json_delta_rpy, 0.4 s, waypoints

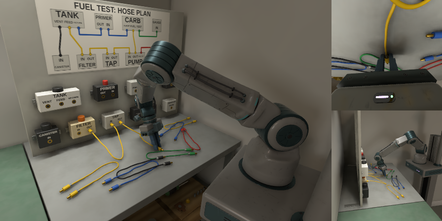R 508 13 15, -37 -2 -93, 8 -100 -1, 12. Camera 2 610 509, 57 -73 -37, -78 -63 4

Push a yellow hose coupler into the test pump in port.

{"arm": {"position": {"x": 5.0, "y": 0.6, "z": 54.7}, "rotation": {"roll": -0.2, "pitch": -0.2, "yaw": 11.7}, "grip": 0.00}}
